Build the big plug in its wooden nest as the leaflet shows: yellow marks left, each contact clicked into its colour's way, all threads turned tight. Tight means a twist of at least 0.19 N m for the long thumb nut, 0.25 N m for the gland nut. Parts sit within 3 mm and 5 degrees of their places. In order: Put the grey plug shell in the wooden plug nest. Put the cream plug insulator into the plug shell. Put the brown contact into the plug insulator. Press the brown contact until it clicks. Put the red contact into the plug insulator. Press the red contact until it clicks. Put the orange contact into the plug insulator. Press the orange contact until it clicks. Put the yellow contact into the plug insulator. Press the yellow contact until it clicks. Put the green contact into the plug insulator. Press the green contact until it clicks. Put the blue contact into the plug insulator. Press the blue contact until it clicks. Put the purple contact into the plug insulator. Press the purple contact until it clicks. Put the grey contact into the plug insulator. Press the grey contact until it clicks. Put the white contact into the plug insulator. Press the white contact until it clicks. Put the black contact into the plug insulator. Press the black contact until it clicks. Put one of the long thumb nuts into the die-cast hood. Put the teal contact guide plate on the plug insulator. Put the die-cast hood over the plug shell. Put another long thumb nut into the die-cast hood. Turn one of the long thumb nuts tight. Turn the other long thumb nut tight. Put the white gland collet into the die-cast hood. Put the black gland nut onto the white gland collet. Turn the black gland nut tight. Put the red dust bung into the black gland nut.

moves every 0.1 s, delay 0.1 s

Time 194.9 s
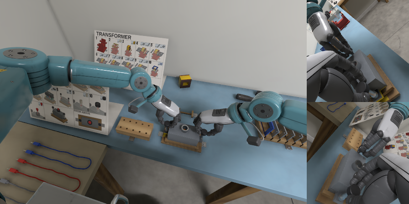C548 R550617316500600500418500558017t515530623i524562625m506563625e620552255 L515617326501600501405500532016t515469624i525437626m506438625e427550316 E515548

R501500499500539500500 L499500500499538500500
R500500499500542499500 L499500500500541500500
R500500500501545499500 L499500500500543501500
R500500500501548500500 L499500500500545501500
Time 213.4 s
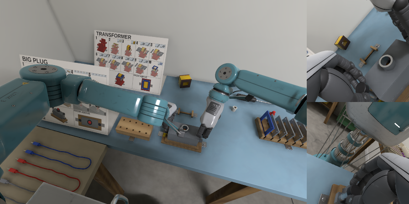C548 R550617316500600500426500433017t515530624i524562625m506563625e598553276 L515617325500600501442500418017t516470624i524438625m506438625e429556316 E515548

R501500500500550501500t502514496i499491497m500493497e541499470 L500500501499548500500
R501500500500546500500t502516495i498490497m500492497 L499500500499544500500
R501500500500539500500 L499500500500538499500e500469504
R501500500500534501500 L499500501500533499500
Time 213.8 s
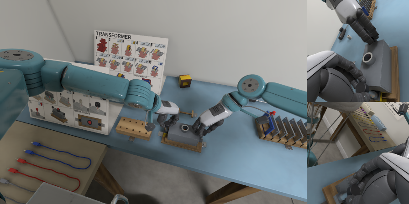C548 R550617316500600500400500494017t515530624i524562625m506563625e612552264 L515617325500600500405500469017t516469624i524438625m506437625e423545316 E515548

R501500500501532500500 L499500501500530500500
R501500500501531500500e514488487 L500500502500529500500e506501501
R501500500500530500500 L500500502500529500500e503522499
R501500500500530499500 L500500500500530500500e503534497
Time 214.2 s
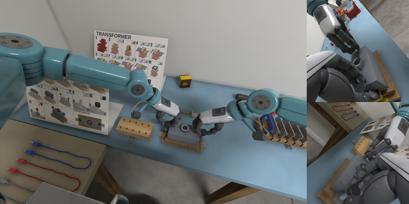C548 R550617316500600500408500539017t514530624i524562625m506563625e619548258 L515617326500600500401500512017t516469624i524437625m506437625e426544317 E515548

R501501500500532499500e507498491 L500500500500531500500
R500501499500533500500e506518487 L500500500500532500500t500483495
R500501499500536500500e502533486 L500500500500535500500
R501501500500542500500 L500500500500541500500
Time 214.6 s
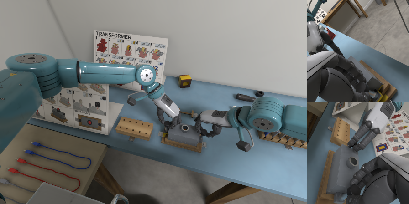C548 R549617315500600500437500578017t514531624i524562625m506563625e621553253 L515617326501600500418501557017t516469624i524437625m506437625e432552317 E515548

R501500500500548500500 L500500500500545500500
R501500501500551500500 L500500500500547500500
R501500501500551500500 L500500500501548500500
R501500500500551499500 L500500500501548501500e553493494
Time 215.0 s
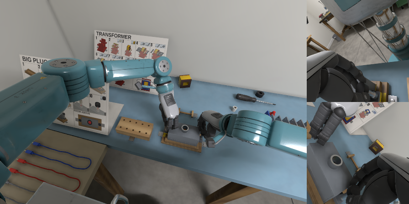C548 R550617316499600500504500600017t515530624i524562625m506563625e614565256 L515617326501600499472501596017t515469624i524438625m506437625e452555317 E515548

R500500500500545499500e469515525 L500500500501542501500
R500500500500526499500 L500500501500524501500
L499499500500508500500
R500500499500501500500
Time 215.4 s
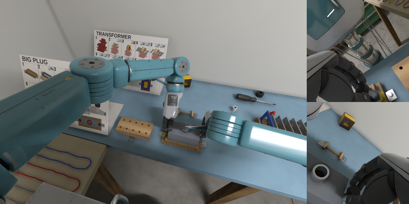C548 R550617316500600500544500590017t515530624i524562625m506563625e605569263 L515617326500600499511501599017t515469624i524438625m506437625e465553314 E515548

hold
hold
R500500500500499500500t501511497i499494498m500495498 L500500501500499500500t500489497i499506498m500506498
R500500500500495500500t500503500i500498500m500499500 L500500501500495500500t500497500i500501500m500501500
R501500500500478500500t500499500i500501500m500501500 L500500500501479500500t500501500i500499500m500499500
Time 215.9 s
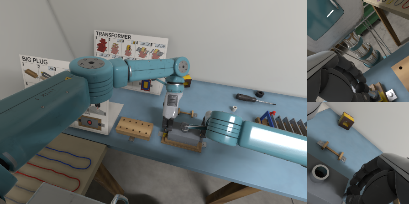C548 R549617316500600500543500590017t515530624i524562625m506563625e606569262 L515617326500600499510501600017t515470624i524438625m506437626e464553315 E515548

R500500500499460500500t500499500i500502500m500502500e529481481 L499500500501462500500t500501500i500498500m500499500e460500509
R500500499499451499500t500498500i500502500m500502500 L499500500500454500500t501502500i500498500m500498500
R500500499500449500500t499498500i500502500m500503500 L500500500499452500500t501502500i500498500m500498500
R501501500500450501500t499497500i500503500m500503500 L500500500500453499500t500504500i500496500m500497499e451497502
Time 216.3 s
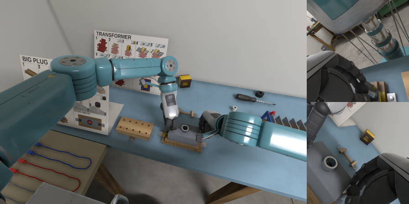C548 R550617316501600500487501599022t515528624i524565626m506565625e618561254 L515617326500600500457500590022t515472625i525435626m506434626e445554317 E515548

R500500500500452501500t500499500e513470496 L500500500500454499500t500503500i500497500
R500499500500456501500i500502500 L500500500499458499500
R501499501500461501500i500502500 L500500500499463499500i499499500
R501499502500465500500t500499500 L500500499500466500500
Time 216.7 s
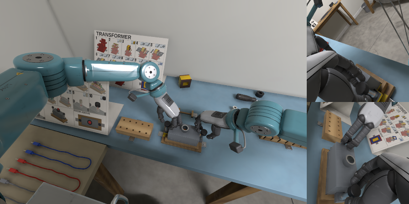C548 R550618315501600500428501569026t515526624i524567626m506568625e621550255 L515617326500600500411500546028t515475625i525432626m506432625e429550317 E515548

R500499502500466500500 L500500499500468500500e486477500
R500500500500467500500 L499500499500469500500
R499500499500467501500 L499500500500469500500e492491499
R499500500500467501500 L500500499499469500500
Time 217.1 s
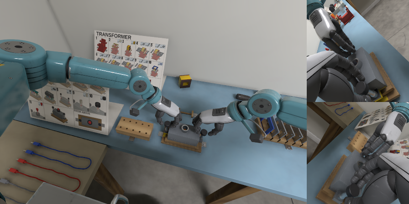C548 R550618316500600500404500527028t515525624i524569626m506568625e617552259 L515617326500600501400500501028t515475624i524432626m506431625e424543317 E515548

R499500500500466500500 L500500500499468499500
R500500500500465500500 L500500500500467500500
R500500501500460500500 L501500501501461500500
R500500501500454499500e464499530 L502499501501455500500
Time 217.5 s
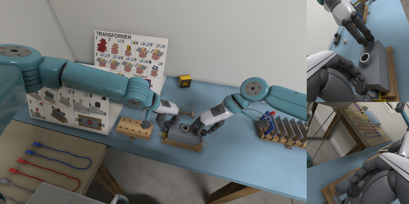C548 R550617316499600500403499476028t515525624i524569626m506568625e607555268 L514617325499600500411499454028t515475624i524432626m506431625e423550316 E515548

R500500500501451499500 L501499501501452499500
R500500500501450499500e459493528 L501499501501452499500
R500500500500450499500 L501500500500452500500
R500500501500453499500e461492520 L500500500500455501500e540516499
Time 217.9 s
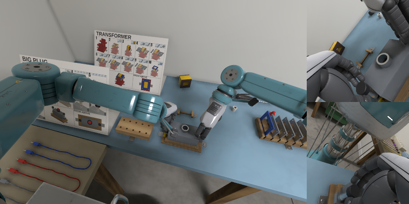C548 R550617316499600500443500418028t515525624i524569626m506568625e590553280 L515617326501600500461501408028t515475624i524432626m506431625e435560315 E515548

R500500501500470499500 L500500500501472501500
L500500499501490501500
L500501499500498500500
hold
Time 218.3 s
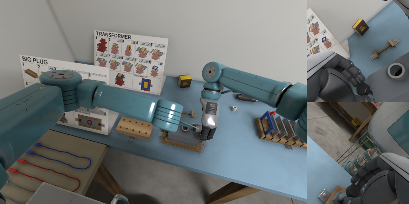C548 R550617316500600500476499403028t515525624i524569626m506568625e584551282 L515617325500600501494501400028t515475624i524432626m506431625e442562315 E515548

hold
Rt500503500i500496500m500497500 Lt500496500i500504500m500502500
Rt500505500i500494500m500495500 L500500500500501501500t500494500i500506500m500505500
R500500500500501500500i500494500m500495500 Li500506500
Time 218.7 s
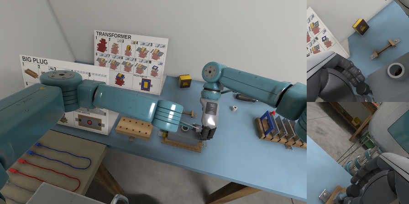C548 R550617316500600500475500403023t515527624i524566626m506566625e584551282 L515617325500600501494501400023t515472625i524435626m506433625e442562315 E515548

Rt500504500i500493500m500495500 L500500500500501500500t500495500m500505500
R500501500500501500500t500502499i499497499m500499499 Lt500500499i500501499m500505500
R500501500500504500500t501509498i499494498m500496498 L500500500500505500500t500498499i500503499m501500500
R501501500500521500500t502516495i498492497m500493497 L500500501499521500500t501492498i499507499m500502499
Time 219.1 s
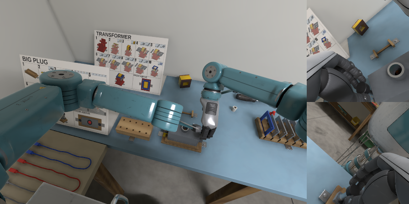C548 R550617316500600500472500404019t515529624i524563626m506564625e585552282 L515617326500600501491501400020t515471624i524436626m506437626e441562315 E515548

R501500500500539500500t502518495i498491497m499492497 L500500500499537500500t502485496i499509498m500505497e468485502
R500500500500548500500t503518495i498490497m499491497 L500500500500546500500t501484496
R500500500500550500500e543500475 L500500500500548500500t501483495i498509497m500506497e465479499
R500500500501551501500 L500500500500548500500t501482494i498510496m500507497
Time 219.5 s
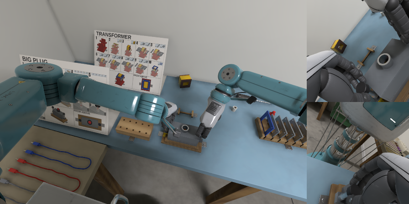C548 R550617316501600500420500440017t515531624i524562626m506562625e600553274 L515617326499600501435500424017t515469624i524437626m506437625e427555316 E515548

R500500500500549501500 L499501500499547500500t502481494i498511496
R500500500500543501500e531496474 L499500499499541499500e493473502
R500500499500536501500 L500500500500534499500t502482494e504469505
R500500499500533501500 L500500500500531500500
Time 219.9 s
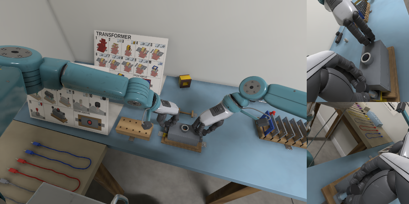C548 R550617316500600500400500500017t515530624i524562626m506562625e613551263 L515617325500600500403500475017t515469624i524437626m507437625e424543316 E515548

R500500500500531500500 L500500501500530500500
R500500500500530500500 L500500501500529500500e504512500
R500500500500530500500 L500500501500529500500e501531497
R500500500500531500500 L500500499500530500500e506534497
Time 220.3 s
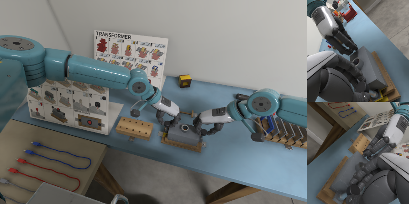C548 R550617316501600500410500544017t514531624i524562626m506562625e619547258 L515617326500600500402500517017t515469624i524437626m507437625e426546317 E515548

R500500499500532501500e507503490 L500500499500531499500
R500500499500533501500e505524486 L500500499500532500500
R500501499499538500500e500536487 L500500500500537500500
R500501500499545500500 L500500500500543500500
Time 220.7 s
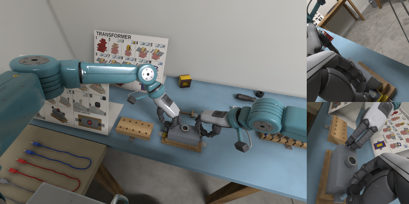C548 R550618316500600500442500581017t514531624i524562626m506563625e620554253 L515617326500600500421501562017t515469624i524437626m507437625e434553317 E515548

R500500500500550500500 L500500500500546500500
R500500500501551500500 L500500500501547500500
R500500500501551500500 L499500500501548500500
R500500500500551500500e467519527 L499500500501548501500e552491493
